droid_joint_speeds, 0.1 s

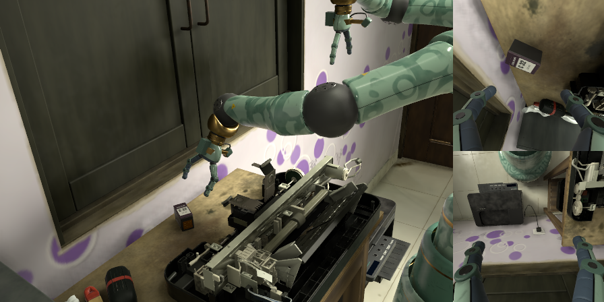R joints 93 16 -67 102 92 -112 -4, 358 9 292, 0 0 -100, 0 100 0, 83, tips 0 -50 96, 0 49 97. L joints 73 54 -80 71 48 -74 16, 498 406 101, 24 47 -85, -97 20 -16, 63, tips 0 37 96, 0 -37 97. Torso joints 346. Camera -52 966 560, 57 -69 -44, -79 -60 -7

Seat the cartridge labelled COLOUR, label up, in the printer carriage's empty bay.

[0.00, 0.00, 0.00, 0.00, 0.00, 0.00, 0.00, 0.00, 0.000, 0.000, 0.000, 0.000, 0.000, 0.000, -0.08, -0.25, -0.16, -0.53, -0.19, 0.44, -0.64, 0.24, 0.000, 0.000, 0.000, 0.000, 0.000, 0.000, 0.000]
